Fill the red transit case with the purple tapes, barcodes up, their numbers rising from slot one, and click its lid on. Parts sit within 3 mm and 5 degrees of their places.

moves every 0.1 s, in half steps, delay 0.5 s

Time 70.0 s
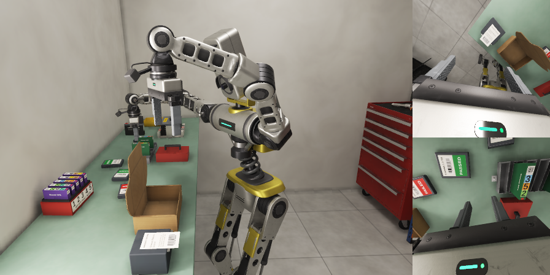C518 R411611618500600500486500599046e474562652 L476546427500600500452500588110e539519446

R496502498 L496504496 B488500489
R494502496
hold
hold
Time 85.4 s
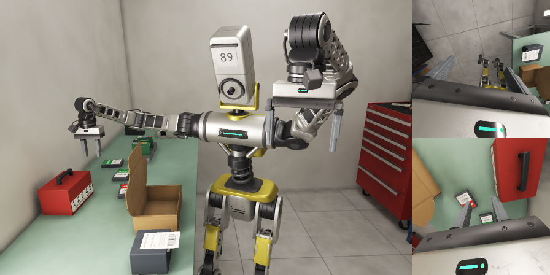C518 R378601522499600500400499506045e418577574 L548545381500600500409500541110e587520435

hold
hold
hold
hold
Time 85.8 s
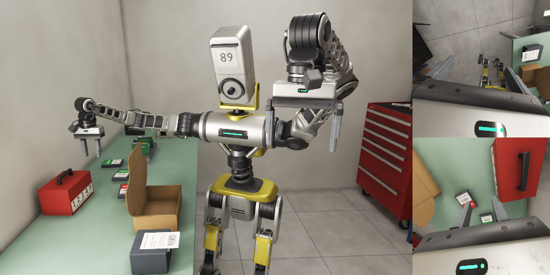C518 R378601522499600500400499506045e418577574 L548545381500600500409500541110e587520435

done
